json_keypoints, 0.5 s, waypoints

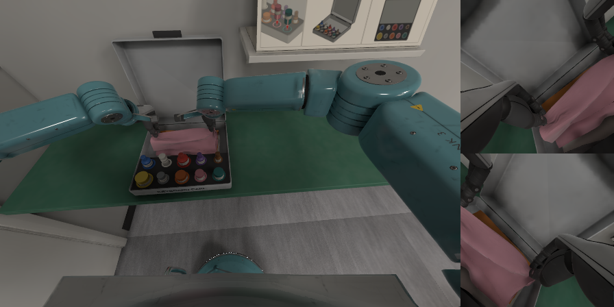R 582 69 91, 0 0 -100, 99 12 0, 0, tips 14 41 123, 19 53 125, 4 52 124. L 557 262 95, 0 0 -100, -99 -13 0, 0, tips 14 -39 126, 21 -52 126, 4 -50 125. Base. Camera 176 0 489, 59 0 -81, 0 -100 0
{"right": {"points": [581.9, 68.1, 211.3, 572.0, 67.4, 91.3, 591.9, 69.9, 91.3], "thumb": [13.9, 41.0, 122.9], "index": [19.4, 53.1, 124.9], "middle": [4.1, 51.8, 123.7]}, "left": {"points": [556.6, 261.9, 215.3, 547.0, 260.5, 95.3, 566.8, 263.1, 95.3], "thumb": [14.4, -38.7, 125.7], "index": [21.1, -51.6, 126.0], "middle": [4.3, -49.6, 125.4]}, "base": [0.0, 0.0, 0.000]}

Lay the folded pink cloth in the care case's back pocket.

{"right": {"points": [589.8, 68.5, 199.7, 584.5, 68.9, 79.4, 604.4, 70.7, 80.2], "thumb": [17.4, 57.8, 116.0], "index": [19.5, 39.8, 119.0], "middle": [4.7, 48.1, 121.8]}, "left": {"points": [571.2, 263.3, 202.8, 565.3, 263.4, 82.6, 585.2, 265.2, 83.3], "thumb": [17.7, -65.1, 114.9], "index": [19.3, -33.9, 118.1], "middle": [4.8, -42.2, 121.3]}}
